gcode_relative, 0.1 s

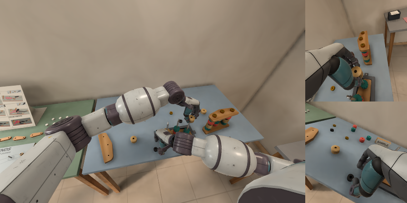R 452 -143 831, 0 23 -97, 100 0 0, 22, tips 24 28 133, 25 86 135, 8 54 93. L 504 -361 961, -21 -9 -97, -41 91 0, 32, tips 21 -32 153, 34 -84 155, 9 -84 154. Camera 138 -22 1528, 69 -19 -70, -27 -96 0

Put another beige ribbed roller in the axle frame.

T1 G91 G1 X0.0 Y0.0 Z0.0 A0.0 B0.0 C0.0 S20.1
T1 M100 (thumb) 0.1 -1.5 0.7
T1 M100 (index) 0.0 1.8 2.0
T1 M100 (middle) 0.0 0.0 2.0
T2 G91 G1 X-0.1 Y-0.3 Z-15.4 A0.0 B0.0 C0.0 S16.9
